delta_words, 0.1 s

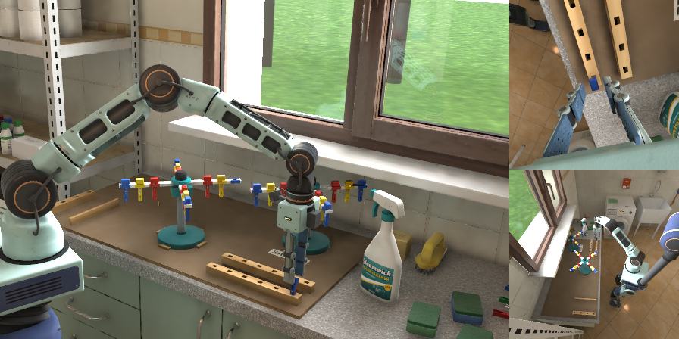R 121 698 1276, 0 100 0, 55 0 83, 36. Base. Camera 1695, 1 33 94, 100 -4 0

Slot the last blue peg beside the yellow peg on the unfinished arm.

R down 11 tipaway 0
